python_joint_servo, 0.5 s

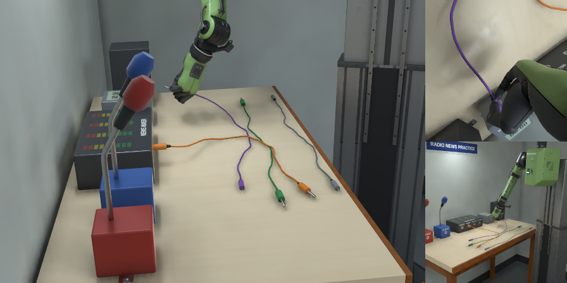R joints -62 61 102 -50 9, 76 -574 888, -36 -80 -48, 66 15 -74, 2, tips 19 34 107, 19 56 108, 6 45 62, -11 44 55. Torso joints 870. Base. Camera 1506 46 1361, -87 -31 -38, -32 95 -3
arm.servo_j([-1.077, 1.073, 1.774, -0.875, 0.159])
arm.gripper.move(0.002)
arm.move_thumb(0.019, 0.034, 0.107)
arm.move_index(0.019, 0.056, 0.108)
arm.move_middle(0.006, 0.045, 0.062)
arm.move_ring(-0.011, 0.044, 0.055)
torso.move(0.870)
base.move(0.000, 0.000, 0.000)

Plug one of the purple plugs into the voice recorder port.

arm.servo_j([-1.071, 1.061, 1.510, -0.292, 0.194])
arm.gripper.move(0.001)
arm.move_thumb(0.020, 0.050, 0.097)
arm.move_index(0.022, 0.041, 0.098)
arm.move_middle(0.006, 0.045, 0.063)
